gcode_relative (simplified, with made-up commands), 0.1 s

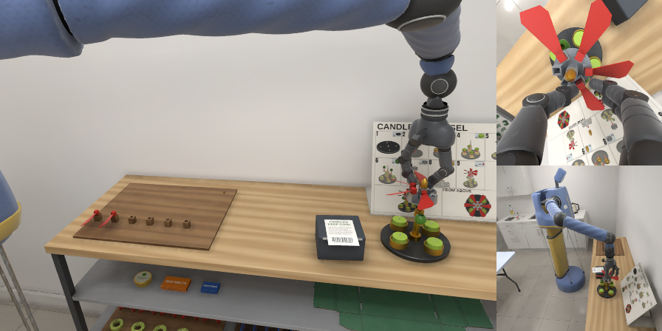R 882 -721 184, 6 -4 -100, 47 88 -1, 29, tips 0 -12 177, 15 26 177, -15 54 178. Base. Camera -92 -703 638, 80 43 -41, 45 -89 -5

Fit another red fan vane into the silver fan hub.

G91 G1 X-0.3 Y-0.1 Z1.2 A0.0 B0.0 C0.0 S30.8
